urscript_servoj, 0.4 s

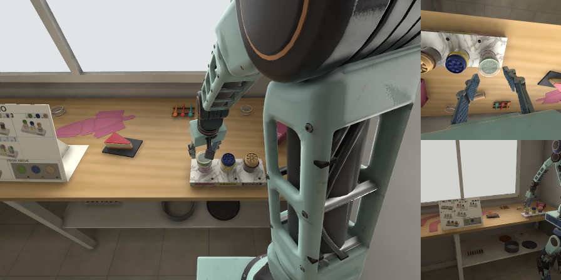R joints -37 15 -17 129 12 20 -9, 443 160 988, 28 10 -95, -34 94 0, 67. Torso joints 399. Base. Camera -1 135 1534, 67 0 -74, 0 -100 0
servoj([-0.6439, 0.2579, -0.2972, 2.2478, 0.2108, 0.3508, -0.1632])
rq_move(131)
set_torso([0.399])
set_base([0.000, 0.000, 0.0000])

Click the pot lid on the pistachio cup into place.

servoj([-0.6460, 0.2579, -0.2978, 2.2481, 0.2095, 0.3508, -0.1605])
rq_move(183)
